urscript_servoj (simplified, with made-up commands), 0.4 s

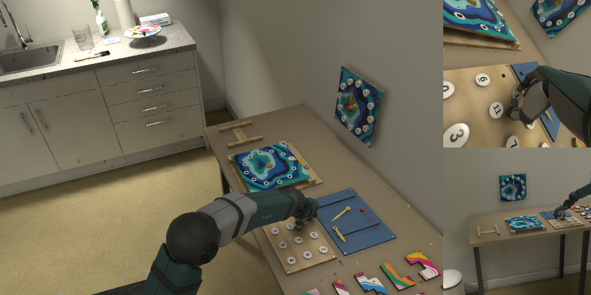R joints 63 30 92 20 -1, 366 -578 -2, 0 0 -100, 47 -88 0, 10, tips 18 29 106, 18 63 108, 6 43 70. Torso joints 423. Base. Camera -243 -182 872, 77 -19 -61, -30 -95 -9
servoj([1.0943, 0.5245, 1.6031, 0.3531, -0.0175])
rq_move(230)
set_thumb([0.018, 0.029, 0.106])
set_index([0.018, 0.063, 0.108])
set_middle([0.006, 0.043, 0.070])
set_torso([0.423])
set_base([0.000, 0.000, 0.0000])

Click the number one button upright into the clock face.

servoj([1.0940, 0.5037, 1.5830, 0.3938, -0.0173])
rq_move(236)
set_thumb([0.018, 0.030, 0.106])
set_index([0.018, 0.061, 0.107])
set_middle([0.006, 0.043, 0.069])
set_base([0.000, 0.000, -0.0003])
